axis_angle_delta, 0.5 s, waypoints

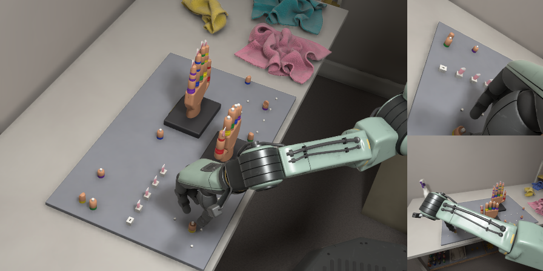R 561 208 65, -1 -1 -100, 79 -61 0, 12, tips 19 35 148, 21 78 150, 8 52 90, -13 49 80. Base. Camera 523 1120 1154, 3 -73 -69, -98 -14 10

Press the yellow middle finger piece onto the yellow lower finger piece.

position: 0.0 0.0 -0.8; rotation: 0.90 -0.34 -0.26 0.3; gripper: 1.2; thumb: 0.0 0.0 0.0; index: 0.0 0.0 0.0; middle: 0.0 0.0 0.0; ring: 0.0 0.0 0.0
base: 0.0 0.0 0.0
